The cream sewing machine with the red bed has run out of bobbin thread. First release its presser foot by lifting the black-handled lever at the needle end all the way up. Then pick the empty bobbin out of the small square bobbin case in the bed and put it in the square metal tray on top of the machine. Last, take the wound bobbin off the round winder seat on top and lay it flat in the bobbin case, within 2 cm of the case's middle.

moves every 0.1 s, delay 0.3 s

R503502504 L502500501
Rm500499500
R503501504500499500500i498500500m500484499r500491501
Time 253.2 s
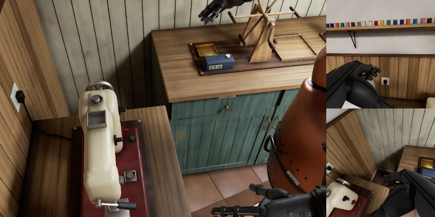C547 R535621459431558457481543588081t513490603i518589604m503590605r489590602e628527448 L533617311437558552574525562081t513510603i518411604m503411605r489410602e623532304

Ri496500500m500463488r500464495
Ri496500500m501453468r502447473
R504503504i497500500m502465463r502457456
Rr502481464
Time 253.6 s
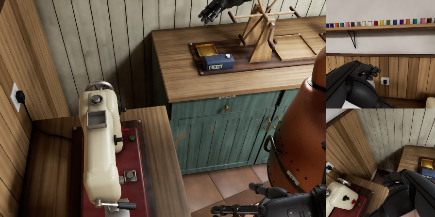C547 R535621459432559456481543588081t513490603i517589604m503579605r489584603e628527448 L533617311437558552574525562081t513510603i518411604m503411605r489410602e623532304

Rr501496481 L502501500
Rm500499494
Rm500500496r500500495
R504504503 L502502500
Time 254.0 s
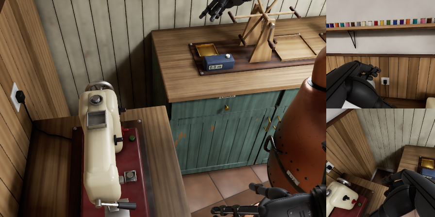C547 R535621459432559456481543588061t513490603i513589604m505537568r491534562e628527449 L533617311437558552574525562081t513510603i518411604m503411605r489410602e623532304

R504510503e481509506 L502508500e485512499
R503517504e482517505 L502516500e486520499
R503523504e481523506 L502522500e485526499
R504527503e478524508 L502525499e481527498
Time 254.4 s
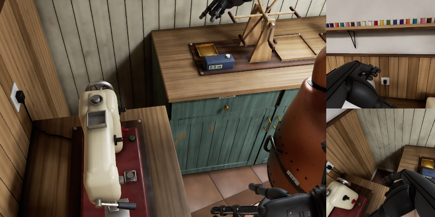C547 R536622459432559456481543588061t513489603i513589604m505536563r491534556e628527449 L533617311437558552574525562081t513510603i518411604m503411605r489410602e623533304

R504528503e477523508 L502526499e480527498
R503525504e479523506 L502523500e484526498
R503524503e481523506 L502521500e485526499
R504522503e482522505 L503520500e486525499
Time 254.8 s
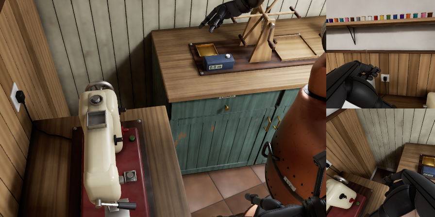C547 R536632459432559456481543588061t513489603i513589604m505536563r491534555e627535449 L533628311437558552574525562081t513510603i518411604m503411605r489410602e621541304

R504521503e483522504 L503519500e487524499
R504521503e483522504 L502520500e487524499
R503522503e483522505 L502520500e486525499
R503522503e483522505 L502520500e486524499
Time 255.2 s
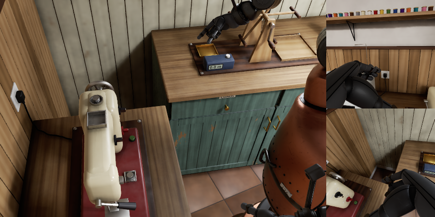C547 R536641459432559456481543588061t513489603i513589604m505536563r491534555e627544450 L533637311437558552574525562081t513510603i518411604m503411605r489410602e621550303

R503519504e485521503 L502517500e489523500
R504512504e488517501 L502511500e492519501
Re487509502 Le490511500
hold
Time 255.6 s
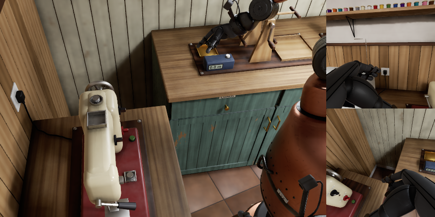C547 R536650459432559456481543588061t513489603i513589604m505536563r491534555e627553450 L533645311437558552574525562081t513510603i518411604m503411605r489410602e621559303

hold
hold
hold
R498504498501500501500t500509501i500492501
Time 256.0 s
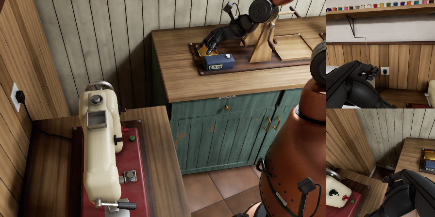C547 R536651459432559456481543588061t513489603i513589604m505536563r491534555e629557448 L533647311437558552574525562081t513510603i518411604m503411605r489410602e623562304

R492506491t500512501i500489501
R482509481502501502500t500514501i500485501
R471511472503501502500t500512500i500488500
R465515463504501502500t500505500i500494500m500500499
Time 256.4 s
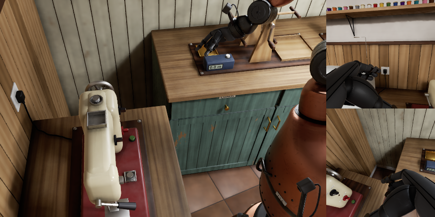C547 R534651458432559457481542588053t513494604i513584605m505536563r491534555e627557449 L533647311437558552574525562081t513510603i518411604m503411605r489410602e623562304

R462516455504501503500t501518499i501483499m500500498r500500498
R464518451504501503500t500507500i500493500m500500499r500500499
R468519449504501503500t501519497i501482497m500500498r500500498
R474520446505501503500t499494500i499508500m500500501r500500501
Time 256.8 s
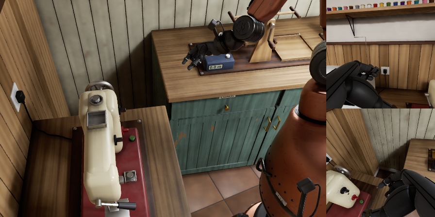C547 R520656444430559461481537591034t513507605i513570605m505537562r491534555e612559453 L533647311437558552574525562081t513510603i518411604m503411605r489410602e623562304

R481522444506501503500
R492524442506501503500
R501525442506501503500
R503526440506501503500
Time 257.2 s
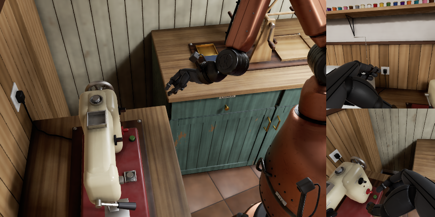C547 R507664421427559466480530593019t513517604i513562605m505536561r491534554e584570452 L533647311437558552574525562081t513510603i518411604m503411605r489410602e623562304

R499525440506502503500
R493524441505502503500
R488523442505501503500
R484525445506501503500
